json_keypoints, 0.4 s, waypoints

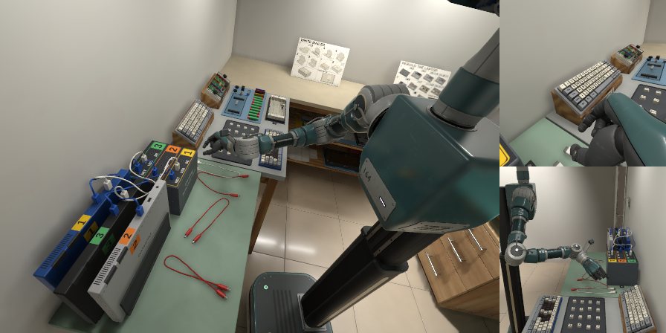R 494 -409 99, 69 -2 -73, 13 -98 16, 10, tips 15 29 124, 15 65 126, 6 44 74, -10 40 66, -21 40 59. Base. Camera 440 329 716, -14 -72 -68, -99 4 16
{"arm": {"points": [411.6, -405.9, 185.8, 492.1, -394.0, 96.4, 496.1, -423.3, 101.1], "thumb": [15.1, 29.3, 124.1], "index": [15.1, 64.8, 125.6], "middle": [6.1, 43.8, 73.7], "ring": [-9.9, 40.0, 66.1], "little": [-21.1, 39.6, 59.5]}, "base": [0.0, 0.0, 0.000]}

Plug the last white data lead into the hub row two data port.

{"arm": {"points": [417.2, -410.0, 129.9, 500.9, -404.1, 42.8, 499.3, -434.0, 44.4], "thumb": [15.0, 28.8, 124.4], "index": [14.9, 65.0, 125.5], "middle": [6.0, 43.9, 73.8], "ring": [-10.1, 40.1, 65.2], "little": [-20.9, 39.6, 59.6]}}
